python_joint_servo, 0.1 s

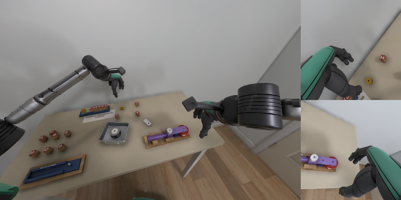R joints 121 59 -108 142 62 -78 88, 398 -126 174, -1 1 -100, 100 -2 -1, 70, tips 15 4 125, 24 90 125, 7 89 125, -10 40 66, -21 39 59. L joints 63 56 -46 101 52 -76 35, 592 279 153, 0 1 -100, -100 -1 0, 63, tips 15 -8 125, 24 -85 125, 6 -86 126, -10 -40 66, -21 -39 59. Torso joints 232. Base. Camera 149 14 492, 75 13 -65, 16 -99 -2
right.servo_j([2.118, 1.035, -1.884, 2.485, 1.086, -1.365, 1.540])
right.gripper.move(0.070)
right.move_thumb(0.015, 0.004, 0.125)
right.move_index(0.024, 0.090, 0.125)
right.move_middle(0.007, 0.089, 0.125)
right.move_ring(-0.010, 0.040, 0.066)
right.move_little(-0.021, 0.039, 0.059)
left.servo_j([1.101, 0.970, -0.801, 1.754, 0.903, -1.330, 0.610])
left.gripper.move(0.063)
left.move_thumb(0.015, -0.008, 0.125)
left.move_index(0.024, -0.085, 0.125)
left.move_middle(0.006, -0.086, 0.126)
left.move_ring(-0.010, -0.040, 0.066)
left.move_little(-0.021, -0.039, 0.059)
torso.move(0.232)
base.move(0.000, 0.000, 0.000)

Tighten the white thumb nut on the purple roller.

finish()
